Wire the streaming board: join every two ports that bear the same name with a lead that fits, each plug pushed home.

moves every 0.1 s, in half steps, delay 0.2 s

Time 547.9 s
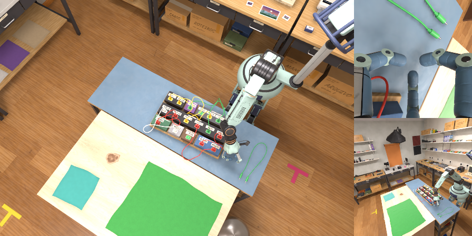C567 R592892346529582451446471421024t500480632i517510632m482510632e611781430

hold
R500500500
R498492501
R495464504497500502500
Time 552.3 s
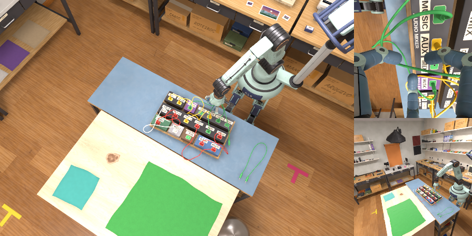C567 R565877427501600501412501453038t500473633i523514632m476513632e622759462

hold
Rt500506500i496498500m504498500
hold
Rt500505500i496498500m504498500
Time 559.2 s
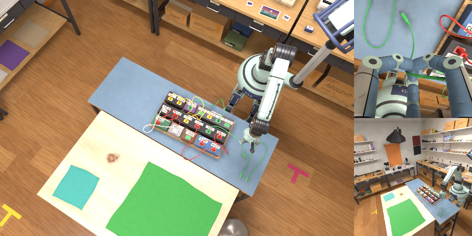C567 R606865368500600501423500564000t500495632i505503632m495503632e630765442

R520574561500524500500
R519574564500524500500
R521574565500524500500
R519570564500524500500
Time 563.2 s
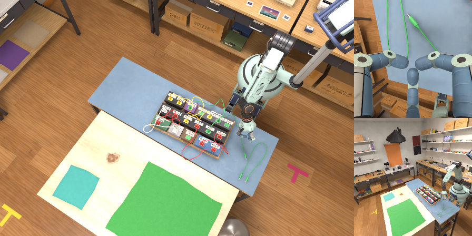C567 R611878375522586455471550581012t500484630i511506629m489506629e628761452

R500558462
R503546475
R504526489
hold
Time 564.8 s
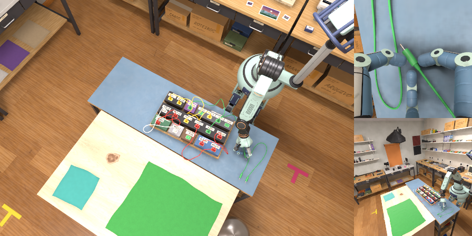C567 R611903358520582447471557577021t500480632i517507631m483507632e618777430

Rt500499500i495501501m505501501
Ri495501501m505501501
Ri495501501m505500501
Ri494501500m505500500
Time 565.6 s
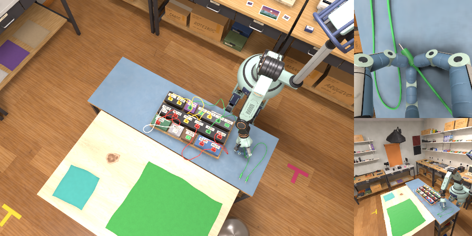C567 R611903358520582447471557577010t500483632i512503632m490503632e618777430

R500500497
R500490497
R500478497t500501500i493499496m506500496
R500470500t500502500i493498497m506499497
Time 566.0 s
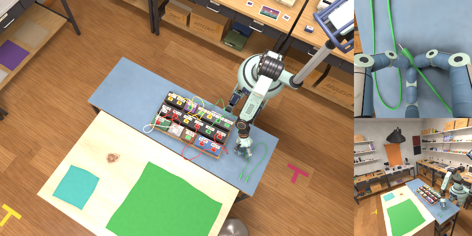C567 R611903358520582447471557577008t500486631i512503632m490503632e618777430

R500466500t500503499i493498496m507498496
R500464500i492497496
R500476500t500504499i491497495m509497495
R500490500t500504499i490496494m510496494
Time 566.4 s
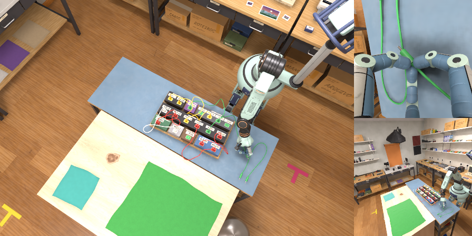C567 R612897358521582447471557577005t500488631i510504632m491503632e620774433

Rt500504498i490496493m511496493
Rt500504498i488495492m512495492
Rt500504498i487495491m513495491
hold
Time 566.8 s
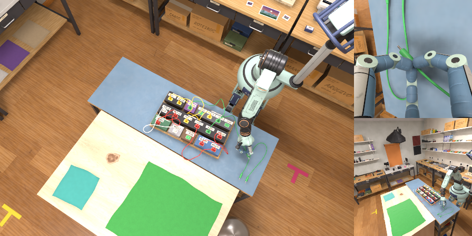C567 R612894358521582447471557577002t500491630i509503633m491502633e621772435

Rt500505498i486495490m514495490
R502502499t500506497i485494489m515494489
Ri484494488m516494488
Rt500507496i483493487m517493487
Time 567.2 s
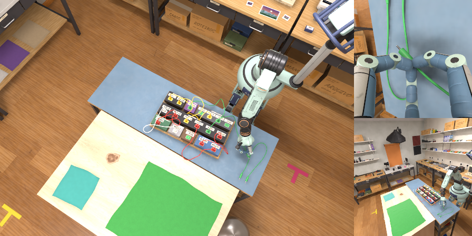C567 R612894358521582447471557577002t500492630i509502633m491502633e621772435

Ri483493486m518493486
Rt500508495i482492485m519492485
R497486502500498503500t500509494i481492484m519492484
R495462507496494508500i480492483m520492483
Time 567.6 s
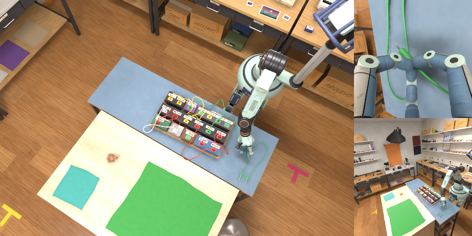C567 R612894357521582447471557577001t500492630i509502633m492502634e621772435

R492448509495488517500t500510493i480491482m521491482
R488448514497484525500i479491482m521491481
R482454516498480530500t500511492i478490480m522490480
R479458519497478532500
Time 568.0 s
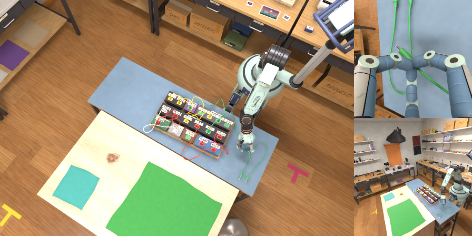C567 R610886359517582446461556573001t500492630i509502634m492502634e623768440

R479464522499478531500t500512492i477490479m523490479
R479468522499480531500t500512491i477489478m524489478
R477472523500480533500t500513491i476489477m524489477
R476474524503480533500t500513490i475488476m525488476
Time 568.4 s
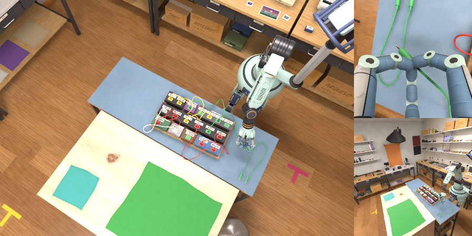C567 R606877363506584446438545564001t500493630i509502634m492502634e628762449

R476476524503478533500t500514490i475488475m526488475
R476478524502478532500t500514489i474488474m526488474
R475480527503480530500t500515488i474488473m527487472
R475480527505480532500i473487472m527487471
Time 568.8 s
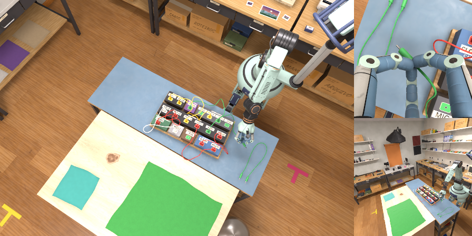C567 R600872369493584447420527553000t500493631i509502634m492502635e632758456

R474482528503480533500
R473484527503480533500t500516487i472487470m528487470
R471486528505480532500t500517486i472486469m529486468
R472486529505480532500
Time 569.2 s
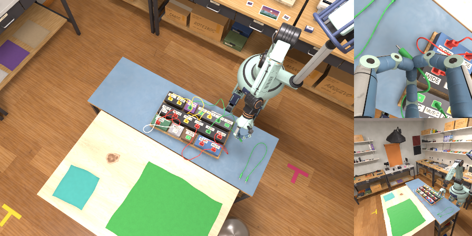C567 R594867374481583447409505541000t500493631i509502634m492502635e635756462

R471488531505480532500t500517485i471486467m530486467
R469488532506480531500
R469490532506480531500t500518485i470485466m530485465
R467492533507480532500t500518484i470485465m531485464
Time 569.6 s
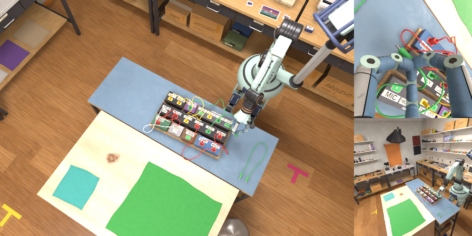C567 R588864380470579446405482526000t500493630i508502634m492502635e637754467

R465492533507478532500t500519484i470485464
R464492536507478532500
R464492536508480529500
R463494537508480529500i469485464m531485463
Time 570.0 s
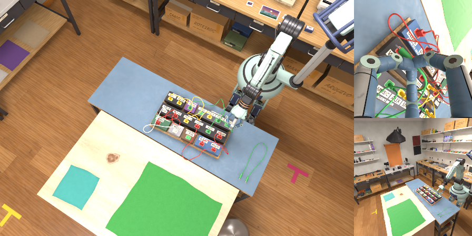C567 R581862387461573444409459509000t500493631i508502634m492502635e639753471

R463494537511478530500t500519483
R461496538511478530500
R460498539511478530500
R460500539512478529500
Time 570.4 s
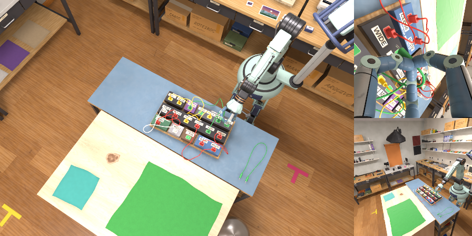C567 R573860395454567442421439492000t500493631i508502635m492502635e640753473

R458500540513478526500
R456504542513476526500
R455508543514476525500
R453512544514474522500
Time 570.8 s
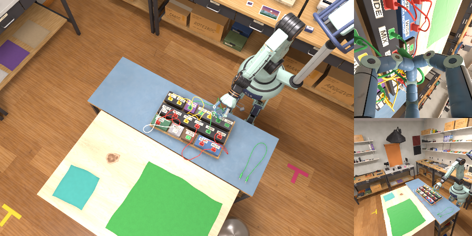C567 R564860403451563439438426474000t500494631i508502635m492502635e639753473

R453518544515472519500
R455526546515470516500
R458542543514470512500
R461560538514468505500
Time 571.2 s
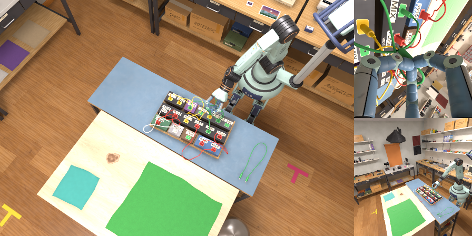C567 R554863413454562436458422454000t500494631i508502635m492502635e632754470

R471562528510476500500
R485546514505490496500
R497526505502498496500
hold
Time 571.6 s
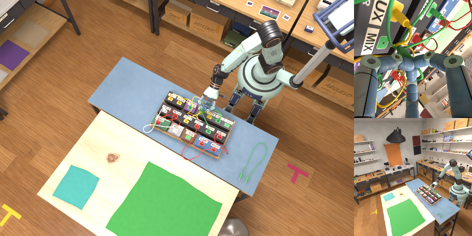C567 R547875420466566433470425441000t500494631i508503635m492502635e616760467

Ri469484463
hold
hold
R499490498
R499476498
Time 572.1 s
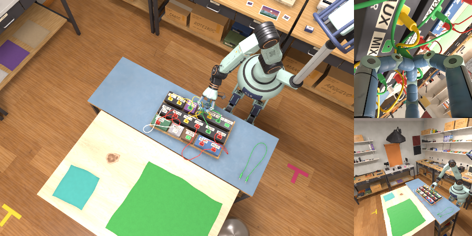C567 R547877420467567434469426440000t500494631i508503635m492502635e612761467

R500460500
R500450500
R500440500
R500434500502498499500
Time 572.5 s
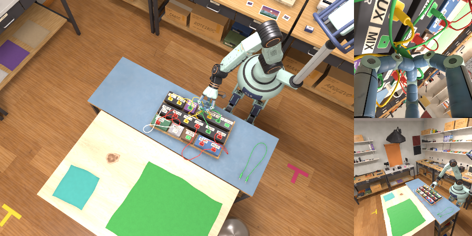C567 R547872420467567434469426440000t500494631i508503635m492502635e617759468

R499430498
R499434498500500500500
R499446498
R500462500
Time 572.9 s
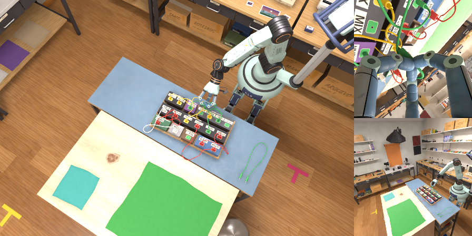C567 R547860420467568434470426440000t500494631i508503635m492502635e628755471

R498480501
hold
hold
R500500500
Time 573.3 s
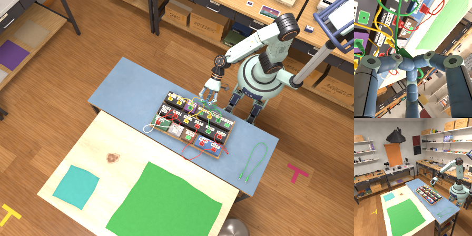C567 R547850420467567434470426440000t500494631i508503635m492502635e634754473

R502496499
R503476498500498500500
R508454494500496500500
R514430492500494500500
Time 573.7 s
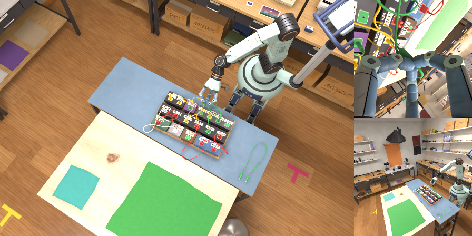C567 R547849420467567434470426440000t500494631i508503635m492502635e634754473

R519418485500492500500
R521416476500490500500
R526420465500490500500
R526426452500490500500
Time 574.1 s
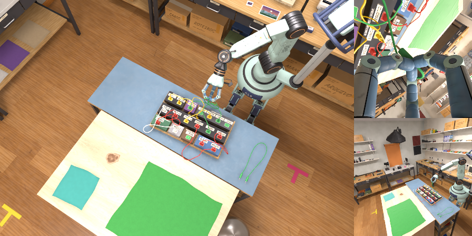C567 R550836418470567433472426439000t500494631i508503635m492502635e643752475

R524432443500490500500
R523440436500492500500
R524446430499492498500
R526454423499490498500
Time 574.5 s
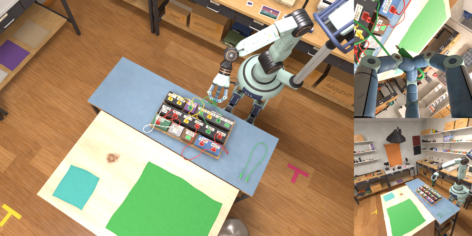C567 R556818406475568431477426436000t500494631i508503635m492502635e650752478

R530462421500490500500
R531466420500490500500
R533470418498492501500
R532476414497492500500
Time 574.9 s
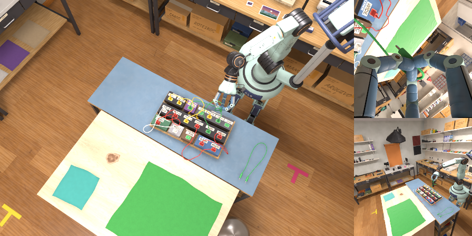C567 R563808390480568430481427434000t500494631i508503635m492502635e648752479

R530480415497490500500
R524488430500492500500
R517494451500494500500
R509498475
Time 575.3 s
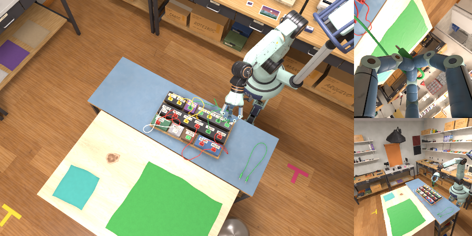C567 R569803372484568428485427434000t500494631i508503635m492502635e643752476

R502498493
R500500500497500500500
hold
hold
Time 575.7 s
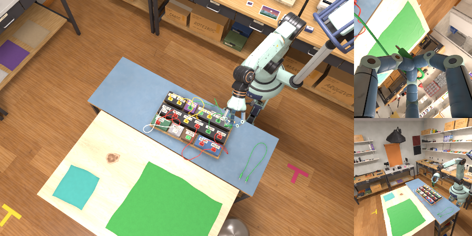C567 R571803367485568428486427434000t500494631i508503635m492502635e640753474

hold
hold
R493492523500498500500
R485484550500496500500
R477478574500496500500
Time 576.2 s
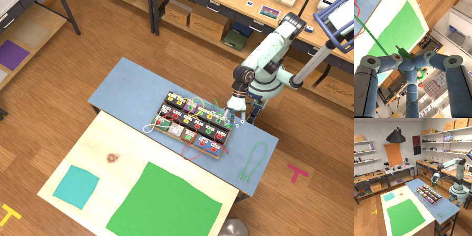C567 R571803368486567428486426434000t500494631i508503635m492502635e640753474

R471478586500494500500
R467484594500494500500
R467490594502494499500
R467494597502494499500
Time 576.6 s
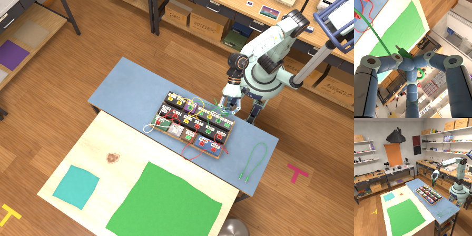C567 R566798384488567427489426434000t500494631i508503635m492502635e644752477

R468500596500494500500
R468504596500494500500
R468506596502494499500
R467512597503494500500
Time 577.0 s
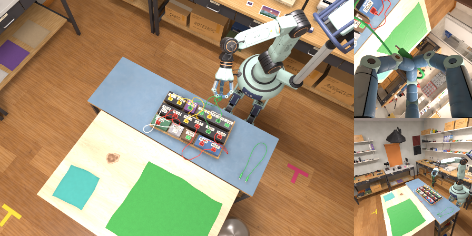C567 R559798405492567426492426434000t500494631i508503635m492502635e647752476

R468520596503494500500
R472534591500494500500
R474548581500494500500
R480568559502494499500
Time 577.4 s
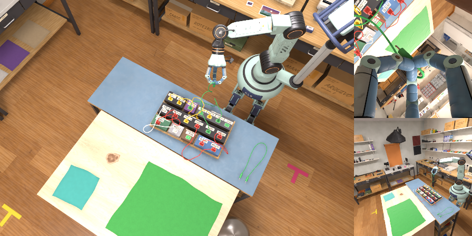C567 R553801425495567426495426433000t500494631i508503635m492502635e643752475

R487586533502494499500
R493596511502492499500
R497600500503494500500
R499600493501494502500
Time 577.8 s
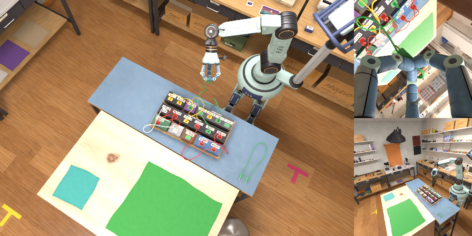C567 R549816436499567426498426433000t500494631i508503635m492502635e634753475

R500600487500494500500
R501596479502494499500
R505590471503494500500
R508572471501496502500
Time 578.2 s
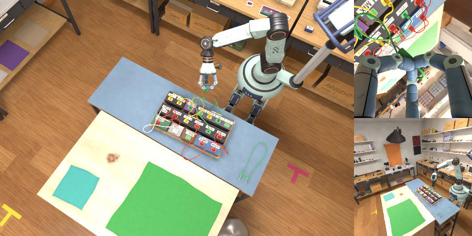C567 R549838434503567426501426433000t500494631i508503635m492502635e624755475

R507550477500498500500
R506526488
R500508497
hold
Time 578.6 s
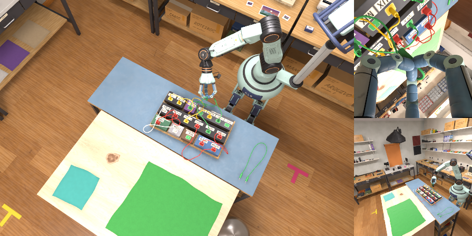C567 R550852428505567426504426433000t500494631i508503635m492502635e616758473

hold
R502500499504508502500
R502500499508518501500
R503500498510528500500
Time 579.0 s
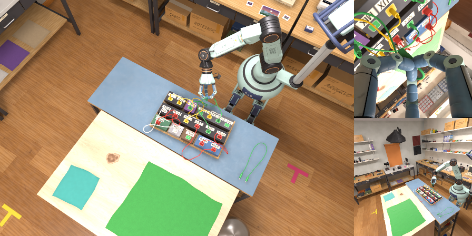C567 R550853428504568427503427432000t500494631i508503635m492502635e616758473

R503502498511534501500
R505502496511536501500
R503502495511536501500
R502502496508536501500m532484463
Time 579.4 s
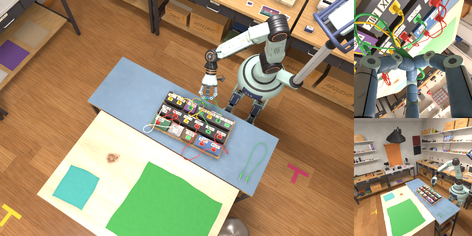C567 R550853428488573432488432428000t500494631i508502635m492502635e624756473

R503502498507536502500
R503502498507538502500
R503502495504538502500
R503502495502536503500
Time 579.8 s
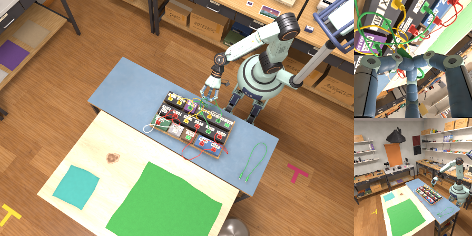C567 R550854427470576442469435430000t500494631i508502635m492502635e635753473

R503504495502536503500m532485462
R503504495500536503500
R502504496500538503500
R502504496498538504500
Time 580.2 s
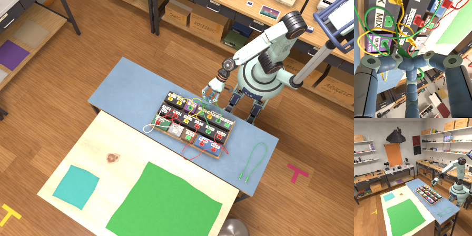C567 R550854426455576454452436440000t500494631i508502635m492502635e642752475

R502502493497536505500
R503504495497536505500
R503504495495536507500
R503506495495536507500
